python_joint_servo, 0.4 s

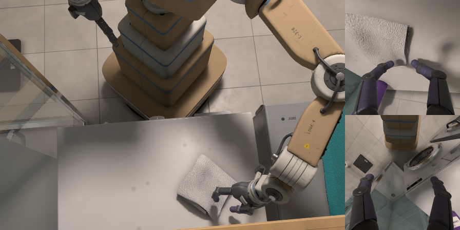R joints 122 -14 -92 90 -80 30 106, 283 26 1068, 0 0 -100, 0 100 0, 126, tips 0 -74 146, 0 74 147. L joints 101 81 -121 76 -47 18 13, 400 583 899, 40 -18 -90, -17 95 -27, 38, tips 0 28 146, 0 -27 146. Torso joints 524. Camera 495 472 1935, -18 -15 -97, -65 76 0
right.servo_j([2.122, -0.237, -1.601, 1.573, -1.401, 0.520, 1.847])
right.gripper.move(0.126)
right.move_thumb(0.000, -0.074, 0.146)
right.move_index(0.000, 0.074, 0.147)
left.servo_j([1.767, 1.416, -2.104, 1.322, -0.819, 0.319, 0.233])
left.gripper.move(0.038)
left.move_thumb(0.000, 0.028, 0.146)
left.move_index(0.000, -0.027, 0.146)
torso.move(0.524)

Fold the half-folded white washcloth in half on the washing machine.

left.servo_j([1.702, 1.399, -2.123, 1.247, -0.722, 0.445, 0.140])
